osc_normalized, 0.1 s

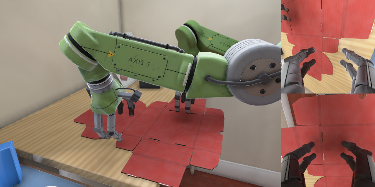R 496 -89 45, 1 0 -100, 0 100 0, 70, tips 18 -43 147, 18 43 147, -18 43 147, -18 -43 147. L 627 180 80, 1 -44 -90, 0 90 -44, 70, tips 19 43 146, 18 -43 147, -18 -43 147, -18 42 147. Base. Camera 367 622 357, 37 -86 -35, -92 -39 -3

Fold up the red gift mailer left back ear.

[0.004, 0.001, -0.002, 0.000, 0.000, 0.000, -0.11, 0.000, 0.000, 0.000, 0.000, 0.000, 0.000, 0.000, 0.000, 0.000, 0.000, 0.000, 0.000, 0.004, 0.001, -0.004, 0.000, 0.000, 0.000, -0.13, 0.000, 0.000, 0.000, 0.000, 0.000, 0.000, 0.000, 0.000, 0.000, 0.000, 0.000, 0.000, -0.015, 0.002, 0.001]
